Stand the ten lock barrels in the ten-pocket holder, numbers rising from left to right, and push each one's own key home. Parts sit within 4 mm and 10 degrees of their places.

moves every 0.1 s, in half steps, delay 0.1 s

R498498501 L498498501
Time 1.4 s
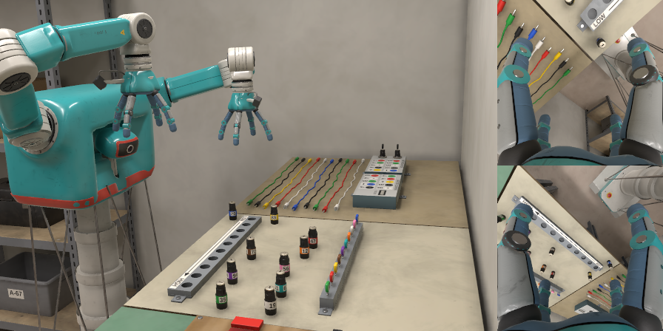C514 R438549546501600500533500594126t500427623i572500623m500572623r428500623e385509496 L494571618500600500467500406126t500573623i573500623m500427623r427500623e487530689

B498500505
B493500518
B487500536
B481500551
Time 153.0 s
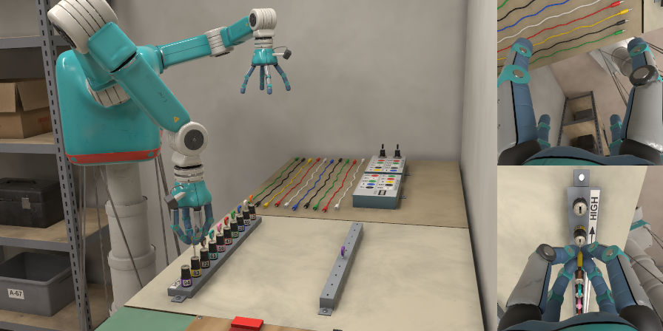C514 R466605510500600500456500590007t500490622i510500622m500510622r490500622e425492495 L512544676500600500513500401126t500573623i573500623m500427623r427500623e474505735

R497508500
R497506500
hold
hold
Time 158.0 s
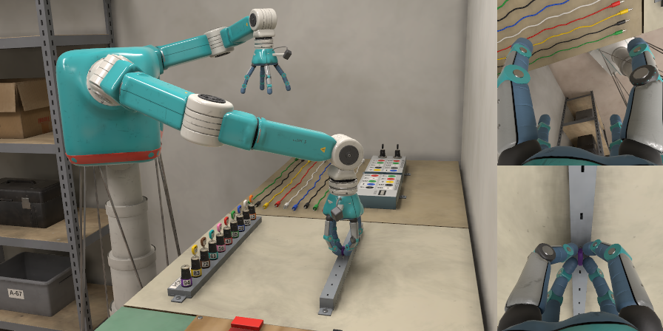C514 R545618519500600500456500590012t500488623i513500623m500513623r487500623e475543514 L512544676500600500513500401126t500573623i573500623m500427623r427500623e474506735

Rt500503499i495500498m500495498r505500498
Rt500506497i491500495m500491495r509500495
Rt500508496i489500494m500489494r511500494
R497484500t500505497i492500496m500493496r507500496
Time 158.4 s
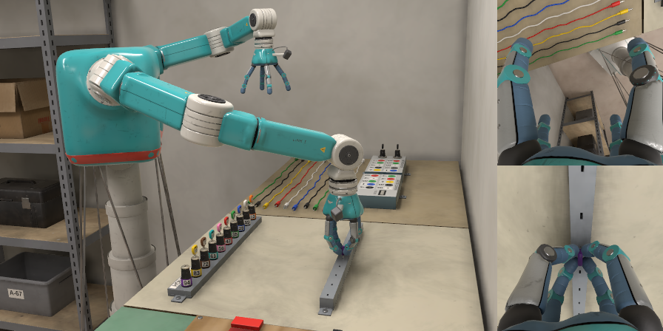C514 R545618519500600500456500590008t500490623i511500622m500511622r490500622e475543514 L512544676500600500513500401126t500573623i573500623m500427623r427500623e474506735

R497460500i493500497m500494497
R485432497
R460412490i492500496m500493496r507500496e458444449
R423420482t500505497m500492496r508500496e433434431
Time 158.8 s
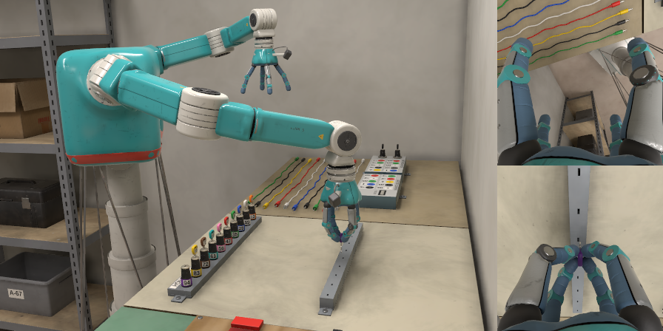C514 R543608518500600500456500590008t500490622i511500623m500511622r490500622e473539511 L512544676500600500513500401126t500573623i573500623m500427623r427500623e474506735

R391450475t500506497i491500495
R370482472r509500496
R366494470501500502500i490500495m500491495r510500495
R366498470
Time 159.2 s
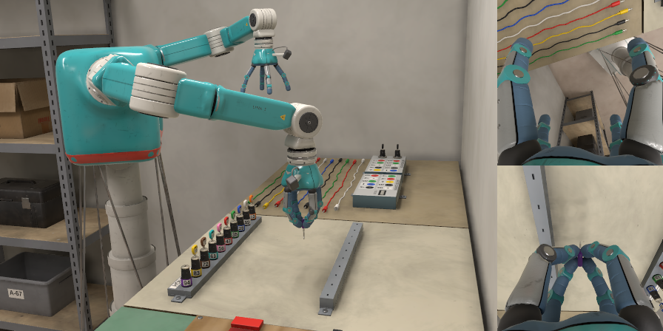C514 R520599512501600499456501590007t500490622i510500622m500511622r490500622e455525496 L512544676500600501513501401126t500573623i573500623m500427623r427500623e474505735

R366496470r509500495
R365496469
R365496469
R369496471
